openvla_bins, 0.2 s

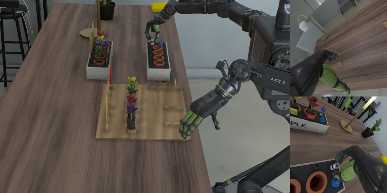R 41 -319 2431, -3 88 48, -78 -32 54, 26, tips 15 26 125, 24 67 125, 7 67 125, -10 40 63, -21 39 58. L 170 99 1367, -3 87 49, 96 -11 26, 96, tips 15 12 123, 21 -106 124, 4 -106 125, -13 -107 122, -28 -104 102. Base. Camera 1008, 3 -87 -49

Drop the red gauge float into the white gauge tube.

129 120 124 128 128 128 70 128 128 128 128 128 128 128 128 128 128 128 129 128 128 129 128 128 128 128 128 128 255 128 128 128 128 128 128 128 128 128 128 128 128 128 128 128 128 128 128
